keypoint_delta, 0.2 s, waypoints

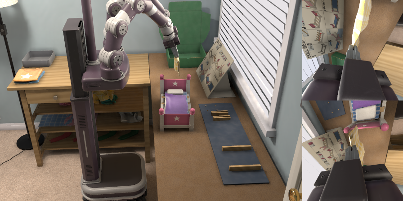R 142 813 1953, 35 94 3, -94 34 1, 2. L 142 815 2127, 34 94 -1, -94 34 1, 2. Base. Camera 1876, -1 50 86, 100 2 0

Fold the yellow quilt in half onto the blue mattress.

R503499475491504496499500495 L502498474501500499492504500 B500501500
